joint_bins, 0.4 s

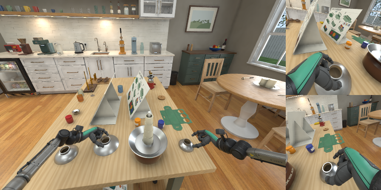R joints 52 79 -87 90 -113 -5 -108, 508 -390 67, 34 63 -70, 88 -48 0, 43, tips 15 7 124, 15 86 126, 6 44 74, -10 40 66, -22 39 60. L joints 45 22 -34 46 93 -50 -17, 615 127 45, -16 -69 -71, -97 23 0, 45, tips 15 -6 124, 15 -88 125, 6 -43 74, -10 -41 66, -21 -39 60. Torso joints 297. Base. Camera 124 -16 618, 86 -15 -50, -17 -99 1

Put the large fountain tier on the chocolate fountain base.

128 128 128 128 128 128 128 114 128 128 128 128 128 128 128 128 128 128 128 128 128 128 128 128 128 128 128 128 128 128 95 128 122 128 128 135 128 128 128 128 128 128 128 128 128 128 128 128 128 128
